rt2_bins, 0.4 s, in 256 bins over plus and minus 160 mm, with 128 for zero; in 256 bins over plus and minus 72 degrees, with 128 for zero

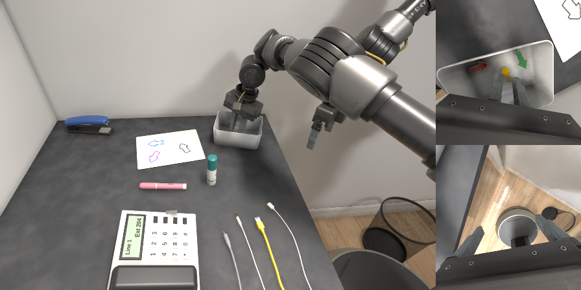R 457 14 61, 0 0 -100, 0 -100 0, 110. L 684 144 32, 11 8 -99, 99 12 12, 21. Camera 287 687 545, 49 -57 -66, -73 -68 4

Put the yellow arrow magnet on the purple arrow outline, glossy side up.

0 128 128 128 128 128 128 0 126 130 131 152 132 60 148
